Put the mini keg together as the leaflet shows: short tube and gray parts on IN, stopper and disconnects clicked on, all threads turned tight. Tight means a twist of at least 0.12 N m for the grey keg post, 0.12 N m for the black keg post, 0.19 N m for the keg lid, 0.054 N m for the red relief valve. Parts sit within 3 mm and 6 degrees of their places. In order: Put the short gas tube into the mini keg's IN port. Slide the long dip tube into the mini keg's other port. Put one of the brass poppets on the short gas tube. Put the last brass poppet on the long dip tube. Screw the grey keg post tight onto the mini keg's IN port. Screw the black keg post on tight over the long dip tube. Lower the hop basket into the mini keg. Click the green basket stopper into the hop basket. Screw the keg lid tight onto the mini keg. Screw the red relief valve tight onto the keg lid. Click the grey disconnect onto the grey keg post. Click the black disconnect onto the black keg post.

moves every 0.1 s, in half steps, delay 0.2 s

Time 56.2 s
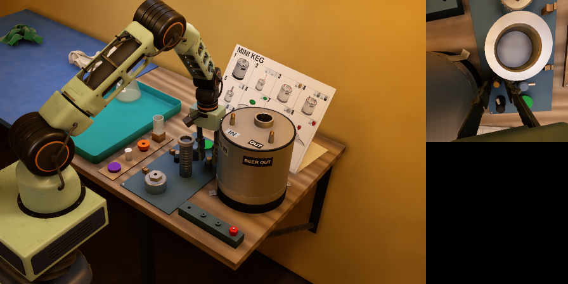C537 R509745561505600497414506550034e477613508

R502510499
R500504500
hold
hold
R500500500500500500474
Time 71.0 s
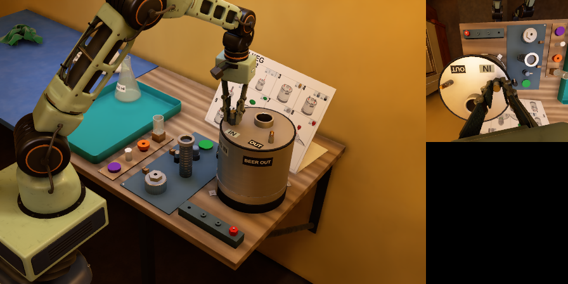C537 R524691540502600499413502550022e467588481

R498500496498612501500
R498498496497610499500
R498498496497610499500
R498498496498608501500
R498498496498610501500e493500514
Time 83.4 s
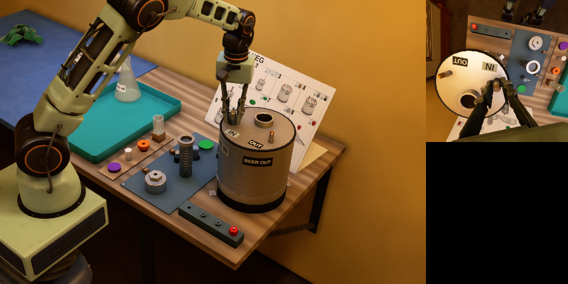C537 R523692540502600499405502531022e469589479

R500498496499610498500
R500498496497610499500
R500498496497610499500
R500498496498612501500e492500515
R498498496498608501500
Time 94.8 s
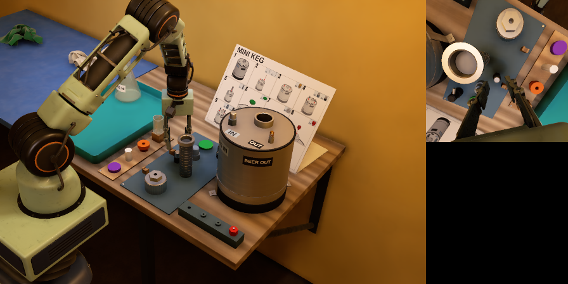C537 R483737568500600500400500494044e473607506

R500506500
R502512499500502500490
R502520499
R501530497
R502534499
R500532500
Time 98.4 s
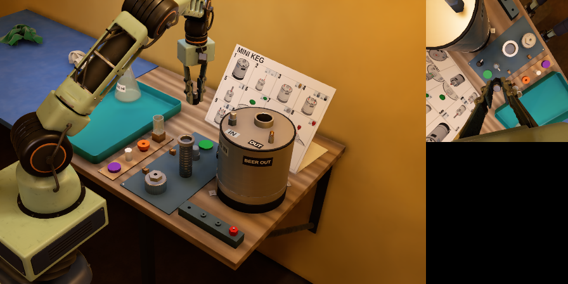C537 R497695576500600499414500449022e473599496

R543442479500470500500
R554462459500470500500
R559482439500472500500
R563494424500472500500e523494445
R565500418500470500500e524496442
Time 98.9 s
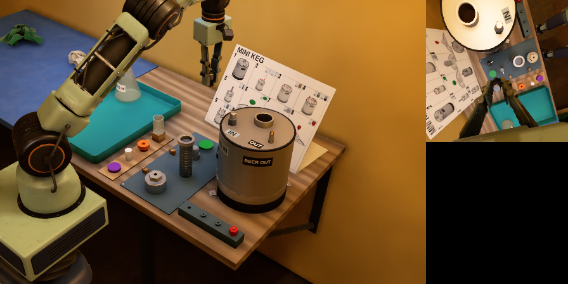C537 R509678570500600500431500427022e474598492

R567500417498470501500e521500446
R566500420498472501500
R566502420498472501500
R565502418500470500500
R565500418499470498500
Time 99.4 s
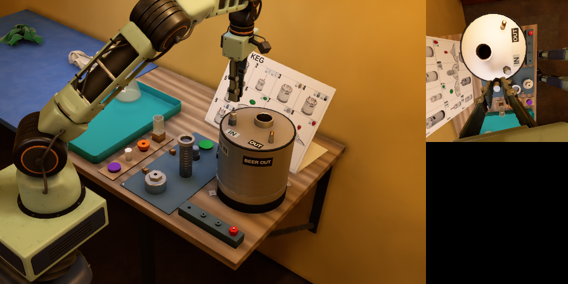C537 R527678548500600499454499411022e480597476

R564500421499472498500
R562502424500474500500
R553506435498476501500
R542510449498482501500e518518474
R524512471499490498500e513512481
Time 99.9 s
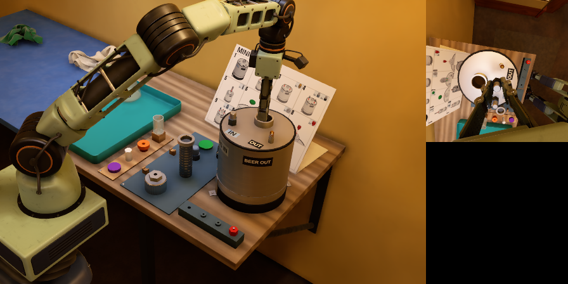C537 R545679526500600499479499402022e484599464

R511508486499494498500
R505504496
hold
hold
hold
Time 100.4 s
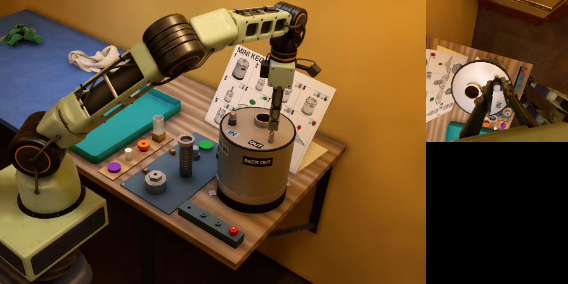C537 R549681520500600499487499401022e487602460

R498500501
R498502501503500501500
R500504500
R500506500503500501500
R498508501
R497510499
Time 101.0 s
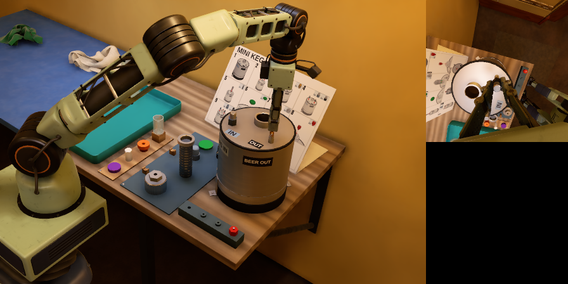C537 R549681520500600500487500401022e487602460

R499510498
R502510499
R500510500
R500510500
R500508500
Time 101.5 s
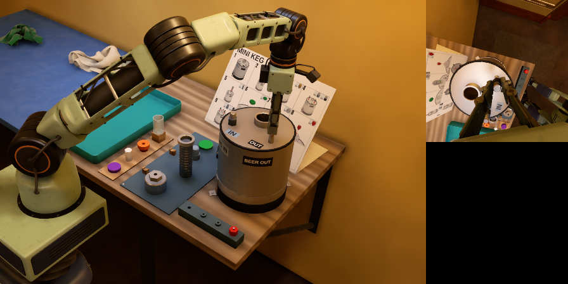C537 R549684520499600500487500401022e488603459

R500510500
R500510500
R500510500
R500510500
R500508500502500499500
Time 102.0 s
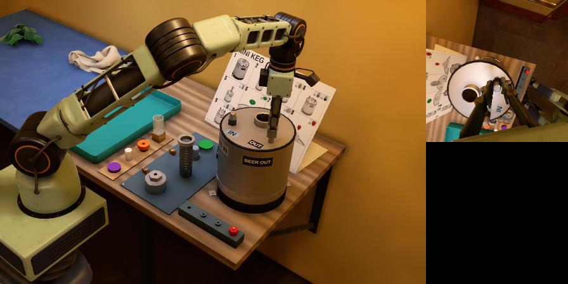C537 R549687520499600500487500401022e488603459

R500504500502498499500
R500502500500484500500
R500504500500470500500
R500504500500464500500
R500506500500462500500
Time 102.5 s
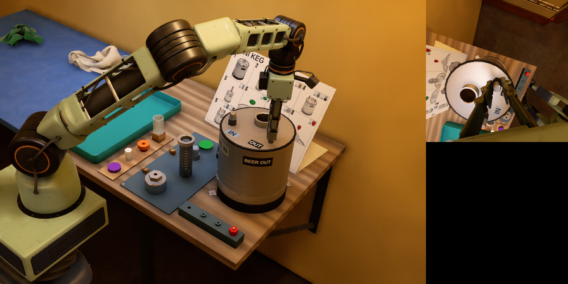C537 R549688520500600501495501400022e489604458

R498508501501460502500
R498506501501462502500
R498502501500462500500
R498502501500464500500
R498504501500478500500
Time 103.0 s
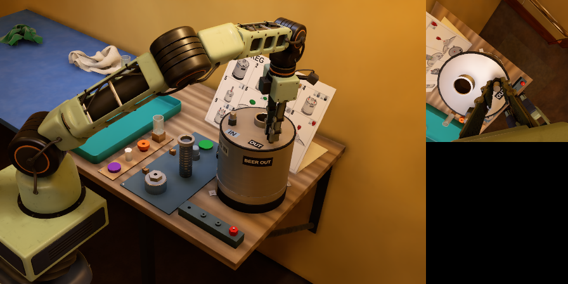C537 R549690520499600501530501405022e490606457

R498506501
R498504501
R498502501501500502500
hold
hold
R498502501501546502500
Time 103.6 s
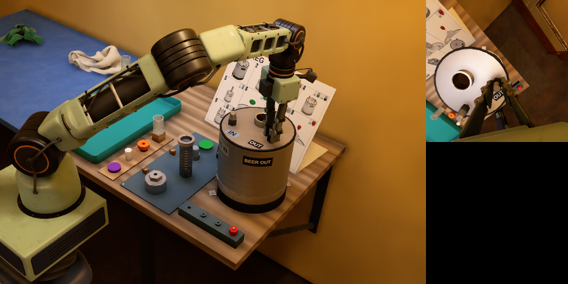C537 R549690520500600501543501410022e491607456

R498502501501592502500e489486510
R498502501500608500500
R497502499500608500500
R497502499500608500500
R497502499500608500500
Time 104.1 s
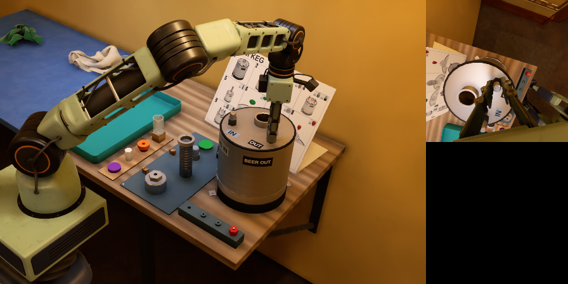C537 R549690520500600501480501402022e489604459

R499502498500610500500e488486517
R499502498500608500500
R499502498500610500500
R499502498500608500500
R498502496500608500500
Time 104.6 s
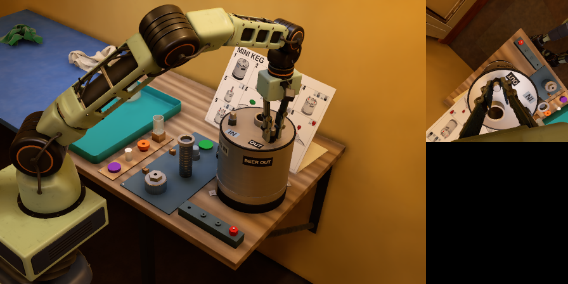C537 R549691521501600501406501467022e485599464

R498502496500610500500
R498502496498610501500e488494521
R496500497498610501500
R496500497498608501500
R496500497498610501500
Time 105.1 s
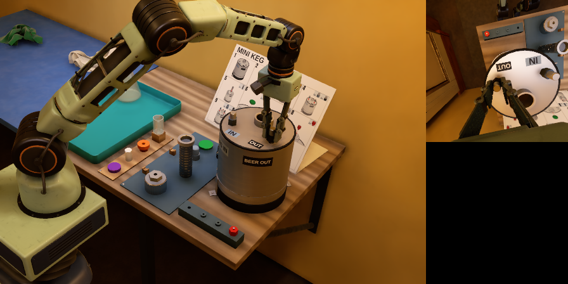C537 R549691521501600500423501564022e481597471

R496500497498608501500
R496500497498608501500
R496500497498608501500e493498519
R496500497498608501500
R496500497498608501500
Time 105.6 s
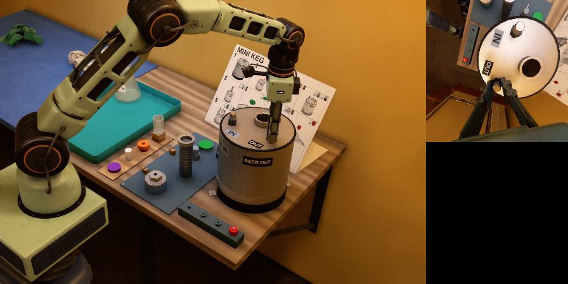C537 R549691521500600499516501599022e478595478

R497500499498608501500
R497500499498608501500
R497500499498608501500
R497500499500608500500e492502517
R497500499500610500500
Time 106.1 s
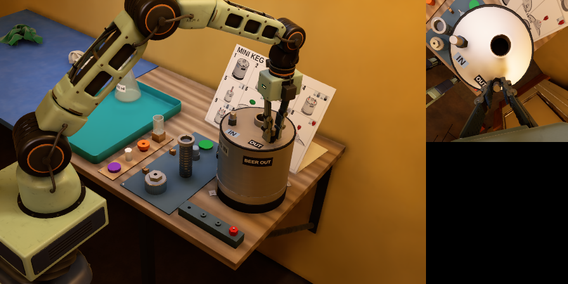C537 R549691521499600499593501538022e475595483

R497500499498608501500
R499500498500600500500
R499500498500562500500
hold
hold
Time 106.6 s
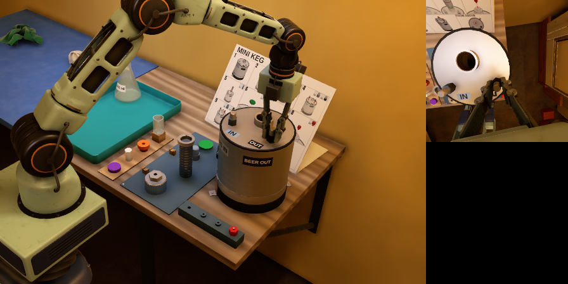C537 R549691521499600501584501445022e472595488

hold
R499500498500500500514
R499500498500496500500
R500498500500476500500
R501500502498450501500
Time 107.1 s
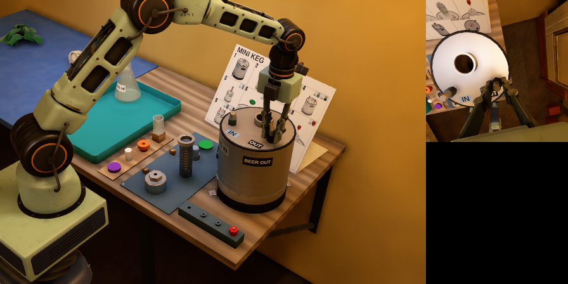C537 R549691520499600501582501442030e472595489

R501500502498422501500
R501500502501402502500e513500476
R499500498501392502500
R499500498500392500500
R498502501500392500500
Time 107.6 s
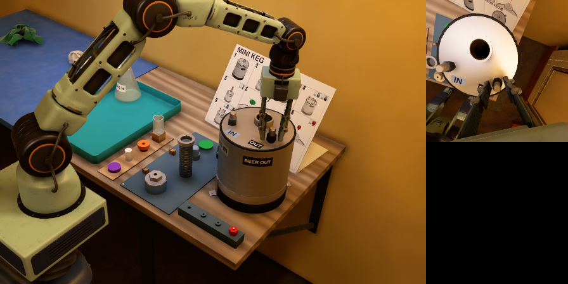C537 R549691520498600499600502505036e474595486

R500500500500390500500
R502500499501390502500
R500500500501390502500
R500500500500390500500e511502473
R500500500500390500500
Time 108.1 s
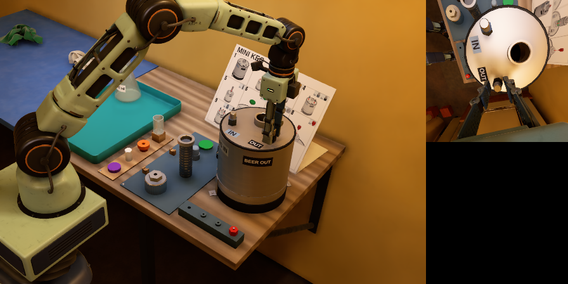C537 R549691520499600499546502589036e476595481

R500500500500392500500
R498502501501390502500
R500500500501390502500
R502500499500392500500
R500500500500390500500e514508473
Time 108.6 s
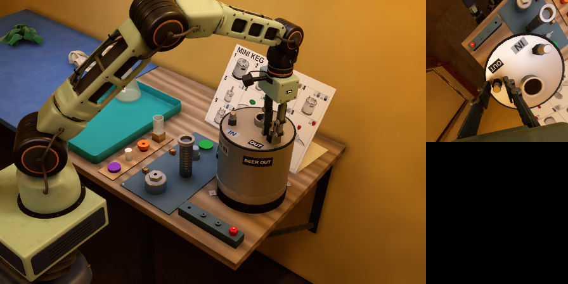C537 R549691520500600499446501584036e479596474

R498502501500390500500
R500502500501390502500
R500500500501392502500
R500500500500390500500
R500500500500392500500e517514474
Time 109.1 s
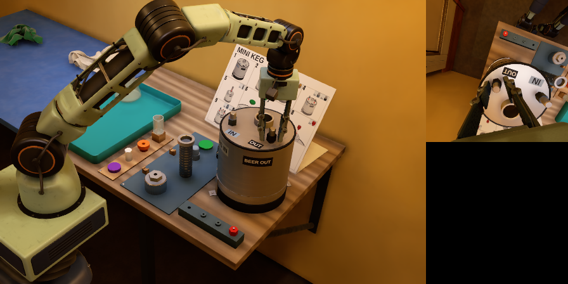C537 R549691520500600500400501496036e483598468

R500500500500390500500
R500500500500390500500
R498500501501390502500
R498500501501398502472
R502502499502438499500
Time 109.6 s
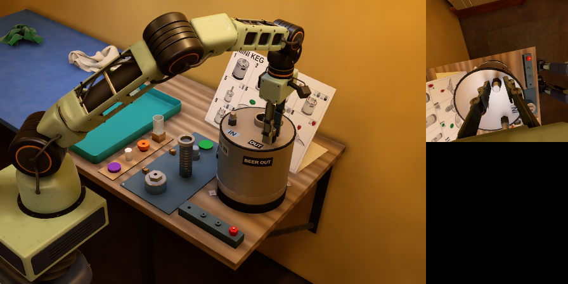C537 R549691520500600500453500412036e487602461

R500502500502484499500
R500500500500520500500
R500500500500548500500e496496506
R500500500500578500500
R500500500500600500500
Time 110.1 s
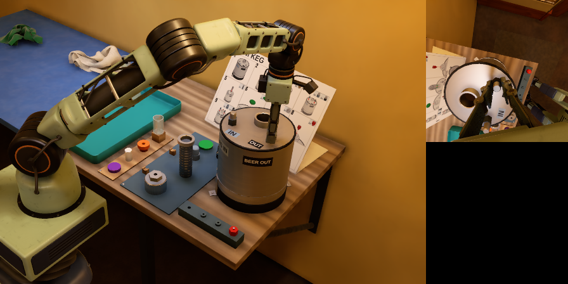C537 R549691520500600501478501402022e489603459

R500500500498610501500
R499500498498610501500
R499500498498610501500e485486520
R499498498498612501500
R498498496498612501500
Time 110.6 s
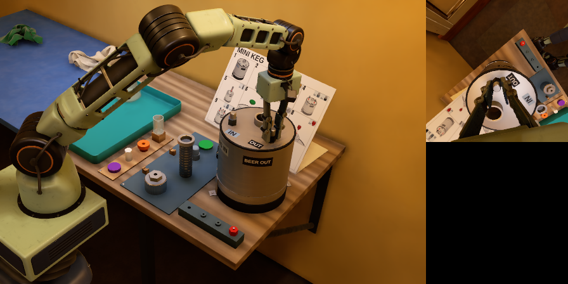C537 R549691521501600501408501461022e485600464

R498498496498610501500
R498498496498608501500
R498498496498610501500e491496522
R496498497498610501500
R496498497498608501500
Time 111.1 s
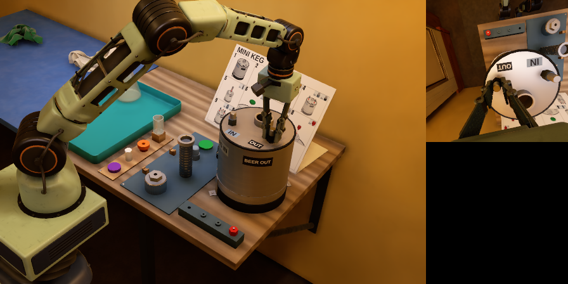C537 R550691521501600500421501561022e481596471

R496498497498610501500
R496498497498610501500
R496498497498610501500
R496498497498610501500e493500519
R496498497500608500500
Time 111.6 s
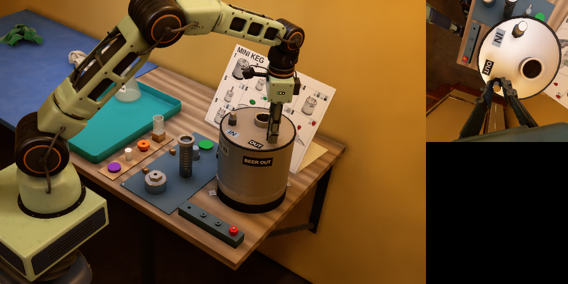C537 R550691521500600499513501599022e478595477

R497498499500610500500
R497498499498610501500
R497498499500610500500
R497498499500610500500
R498498501500610500500
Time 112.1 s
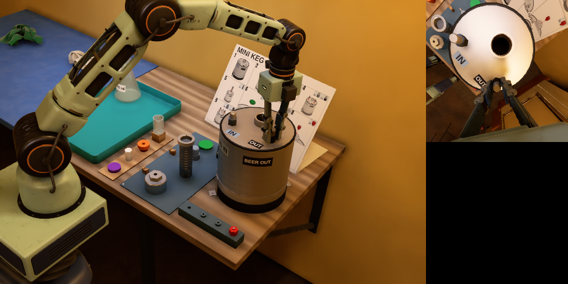C537 R549692520499600499592501539022e475595483

R498498501500610500500e492500517
R498496501500604500500
R500496500500564500500
R500496500500522500500
hold
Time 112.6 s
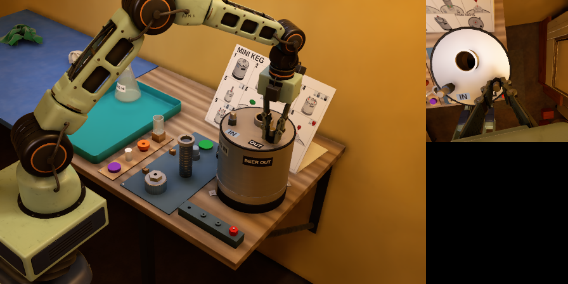C537 R549692520499600500583501445022e473595488

hold
hold
hold
R500494500
R500492500
hold
hold
R500498500
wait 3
R500500500
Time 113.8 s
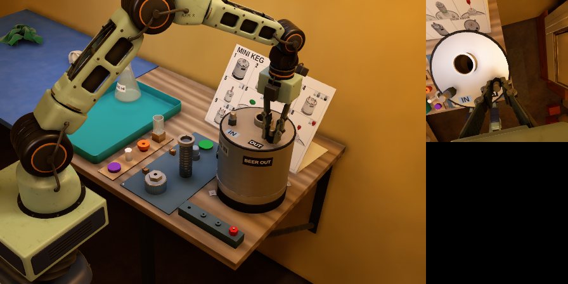C537 R549692520499600500581501442022e473595489

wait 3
R500496500500500500514
R500494500500496500500
R500494500500476500500
R500498500500450500500
R500502500500422500500
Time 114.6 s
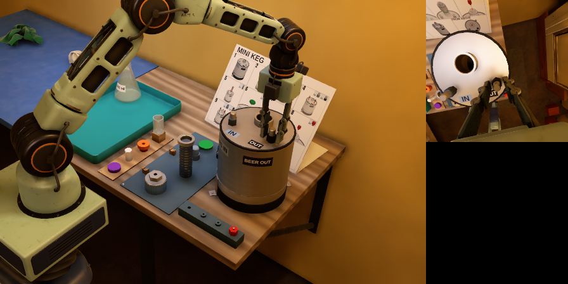C537 R549691520499600500583501445036e472595489

R500502500500402500500
R499500498498394501500
R500500500499390503500
R500500500501388502500
R499502498501390502500e511500473
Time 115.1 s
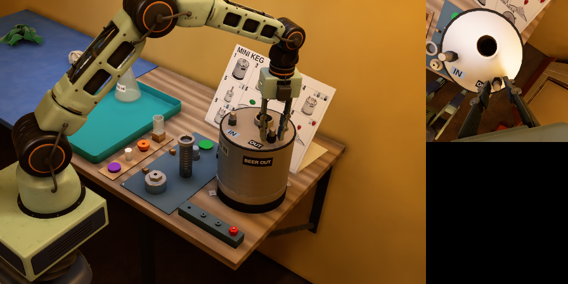C537 R549691520499600499597501525036e474595485

R497500499500392500500
R500500500500390500500
R501500502500390500500
R500500500501392502500
R500500500501390502500
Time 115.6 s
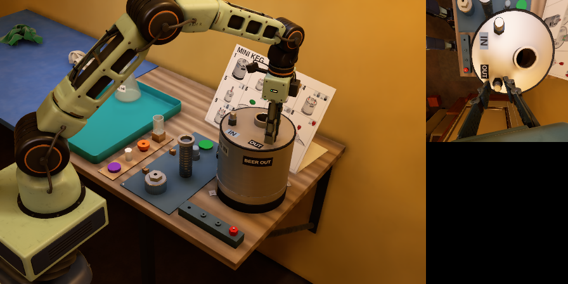C537 R549691520500600498527502596036e477595479

R500500500500390500500
R500500500500392500500e513506472
R500500500500390500500
R502502499501390502500
R498502501501392502500
